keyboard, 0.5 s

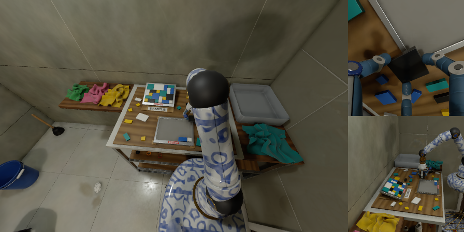R 130 629 458, 10 99 -4, -41 8 91, 59, tips 0 -36 147, 32 19 146, -33 21 147. Base. Head 6 53. Camera 703, 0 80 60, 100 0 0

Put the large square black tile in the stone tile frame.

> a38 f11 s83 k1 l2 x14
